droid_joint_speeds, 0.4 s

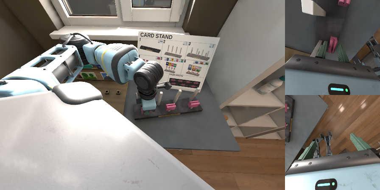R joints 141 62 -78 126 -64 107 -111, 375 -270 287, 1 1 -100, -1 -100 -1, 110. L joints 112 45 -89 132 82 -91 42, 372 163 73, -1 0 -100, -70 -71 0, 33. Torso joints 350. Base. Head 38 54. Camera 191 45 481, 46 36 -81, 61 -79 0

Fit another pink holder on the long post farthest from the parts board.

[0.00, 0.00, 0.00, 0.00, 0.00, 0.00, 0.00, 0.00, 0.15, -0.01, 0.17, 0.15, 0.27, -0.13, 0.37, 0.70, 0.000, 0.000, 0.000, 0.000, 0.00, 0.00]
